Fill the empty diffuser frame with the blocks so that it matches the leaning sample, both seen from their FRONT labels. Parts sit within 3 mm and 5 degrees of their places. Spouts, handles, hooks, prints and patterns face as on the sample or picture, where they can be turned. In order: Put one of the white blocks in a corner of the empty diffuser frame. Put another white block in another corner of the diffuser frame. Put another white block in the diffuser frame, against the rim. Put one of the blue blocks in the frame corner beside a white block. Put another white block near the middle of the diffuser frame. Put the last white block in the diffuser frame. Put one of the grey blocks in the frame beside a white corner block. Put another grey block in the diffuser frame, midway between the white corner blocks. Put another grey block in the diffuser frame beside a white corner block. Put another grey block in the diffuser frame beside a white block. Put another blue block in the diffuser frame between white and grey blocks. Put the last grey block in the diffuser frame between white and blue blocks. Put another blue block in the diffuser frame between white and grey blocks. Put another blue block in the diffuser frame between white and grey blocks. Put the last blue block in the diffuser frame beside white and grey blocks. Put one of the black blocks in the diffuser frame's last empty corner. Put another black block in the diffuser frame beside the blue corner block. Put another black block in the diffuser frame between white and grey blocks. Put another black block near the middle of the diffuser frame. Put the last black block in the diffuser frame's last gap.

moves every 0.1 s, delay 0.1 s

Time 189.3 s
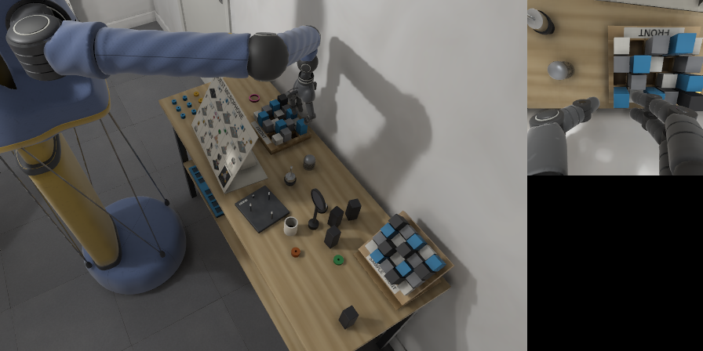C552 R545785546500600501457499590051t500462676i515536678m485536678e502649459

R520501452499502500500
R521500451499502500500
R521499452500503500500
R520500452500503500500e496502476
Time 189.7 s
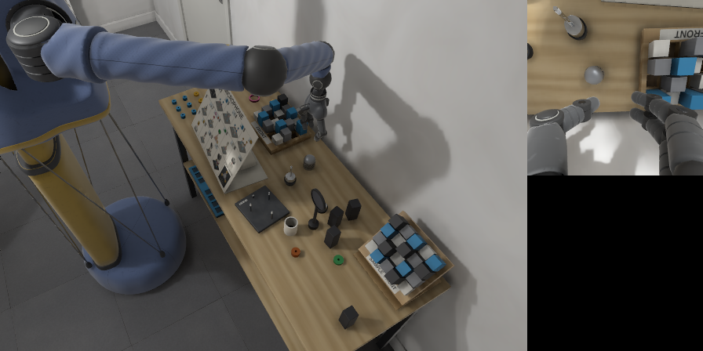C552 R554786524500600501460499592051t500462676i515536678m485536678e500648444

R519500452499503499500e496501479
R520499452499503499500e496502480
R520500452500502500500e496503482
R521500452500502500500
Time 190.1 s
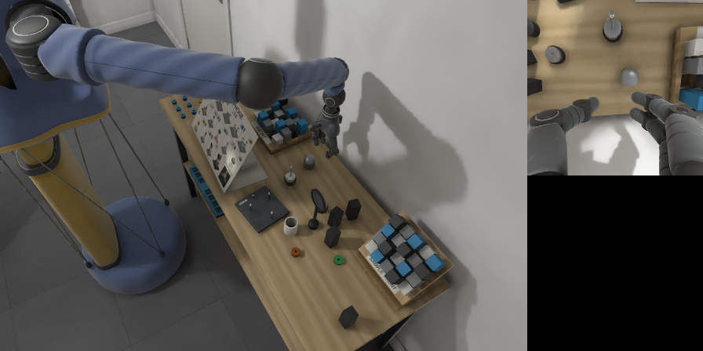C552 R564787502500600501465499594051t500462676i515536678m485536678e497648433

R521500452500503499500
R520500452499503499500
R520499452499502500500e497506493
R519500453500502500500e499504495
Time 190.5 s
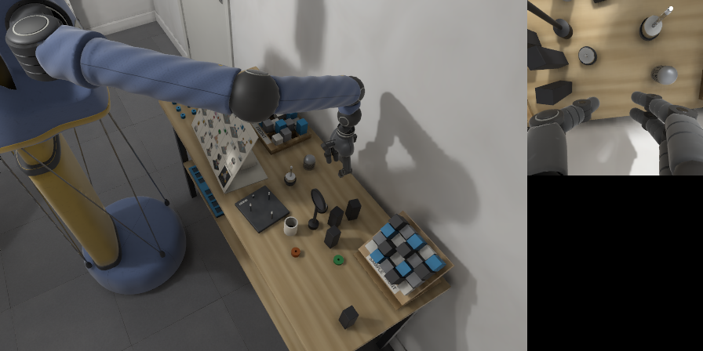C552 R574788480500600501468499595051t500462676i515536678m485536678e495649424

R519502453500503499500
R519504455499503499500e499518497
R518506458e500523501
R512508467499501500500
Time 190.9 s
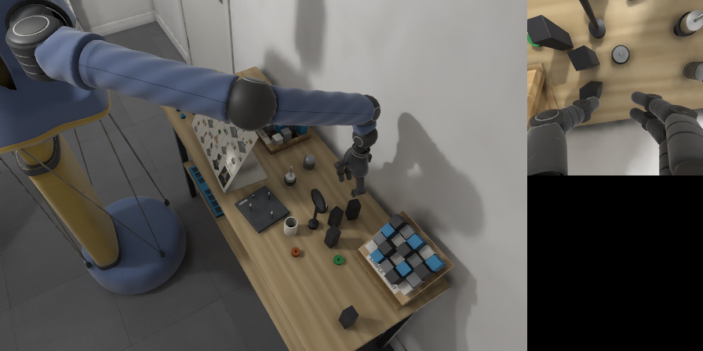C552 R583789459500600501472499596051t500462676i515536678m485536678e493652419

R508505478500502499500
R504502490
R500499497
hold
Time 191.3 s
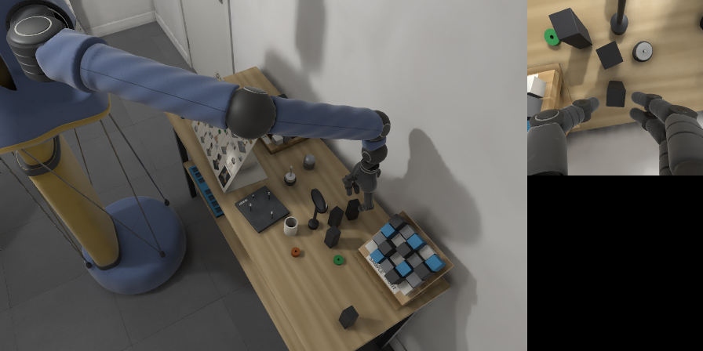C552 R588793448500600501474499597051t500462676i515536678m485536678e493656419

hold
hold
hold
R497501501
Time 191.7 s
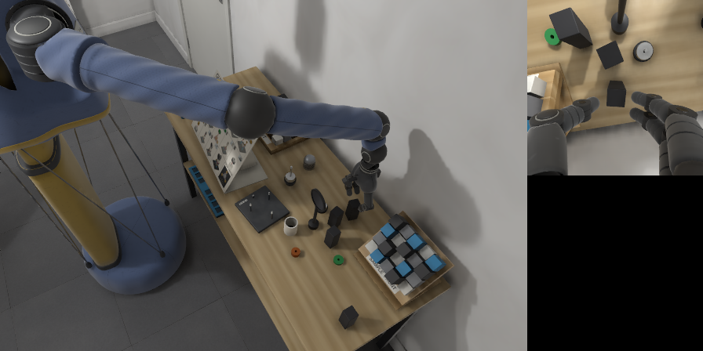C552 R588793448500600501474499597051t500462676i515536678m485536678e493656419

R495504501t500503500i500497500m500497500
R496508501t500505499i500496499m500496499
R497510500t500502500i500498500m500497500
R498508501t500506499i500495499m500495499
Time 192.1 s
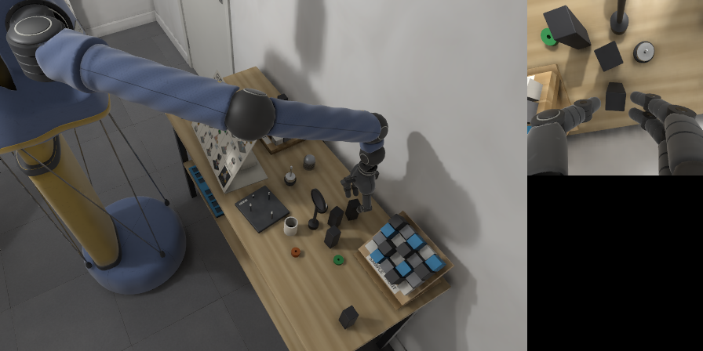C552 R587796448500600501474499597046t500466676i515534677m485534677e493658419

R499504501t500499501i500501501m500501501
Ri500501501m500501501
Ri500502501
Rt500504500i500496500m500496500
Ri500495500m500495500
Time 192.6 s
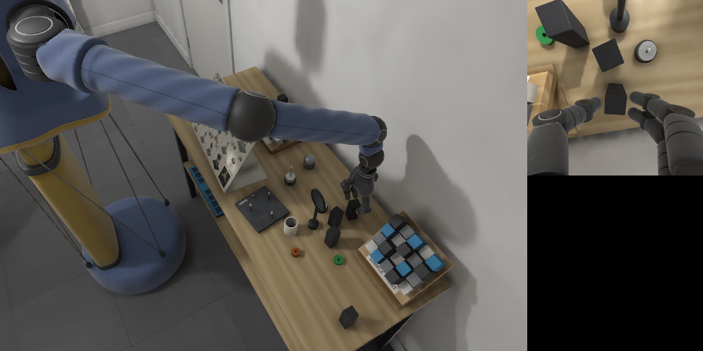C552 R587798449500600501474499597046t500465677i515533678m485534678e493660419

Rt500505500i500495500m500494500
Rt500505500i500495500m500495500
Rt500505500i500495500m500495500
Rt500501500i500495500m500494500
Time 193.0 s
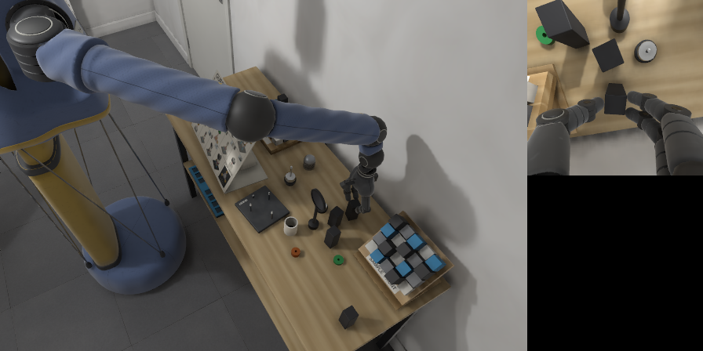C552 R587798449500600501474499597035t500471677i515528678m485528678e493660419

Rt500505499i500497499m500496499
Rt500514495i500490496m500490496
Rt500524491i500484494m500484494
Rt500525490i500483494m500482494
R498497501i500482494m500482494
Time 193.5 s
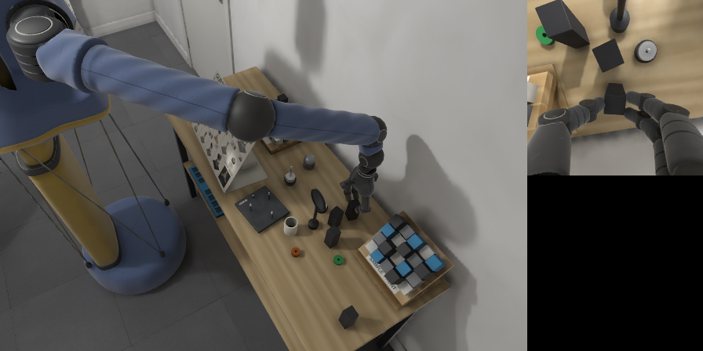C552 R587799448500600501474499597031t500473676i515526678m485526678e493660419

R497490504
R494481509m500481494
R489474518500499500500
R485471526500498500500
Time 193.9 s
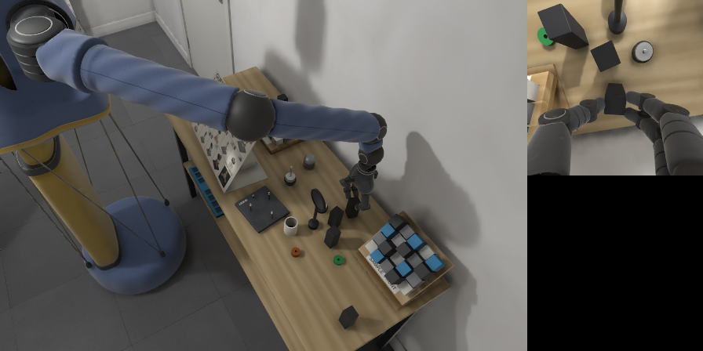C552 R586795450500600501474499597030t500473676i515526678m485526678e492657418

R482470532499498501500
R480471537500497501500
R478477543500497501500
R476484544500497501500e506490513
